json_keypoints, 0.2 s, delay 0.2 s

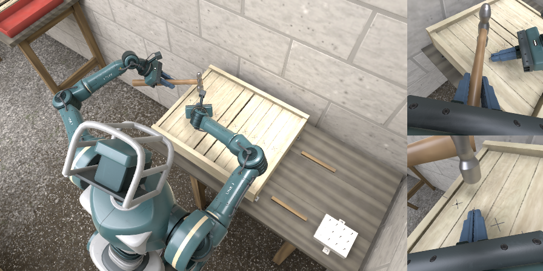R 551 167 137, 58 50 -64, 65 -76 -2, 1. L 535 297 218, 41 -57 -71, -81 -58 -1, 21. Base. Camera -71 -399 1287, 38 34 -86, 60 -80 -5
{"right": {"points": [481.9, 106.7, 214.3, 544.7, 175.0, 137.5, 558.0, 159.2, 137.2]}, "left": {"points": [485.1, 365.8, 302.9, 518.2, 285.6, 217.5, 551.3, 309.2, 217.8]}, "base": [0.0, 0.0, 0.000]}

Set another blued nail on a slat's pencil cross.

{"right": {"points": [495.8, 119.4, 230.0, 546.9, 177.1, 137.5, 559.8, 161.8, 137.3]}, "left": {"points": [484.5, 366.8, 303.1, 526.7, 291.7, 218.9, 543.0, 303.3, 219.1]}}
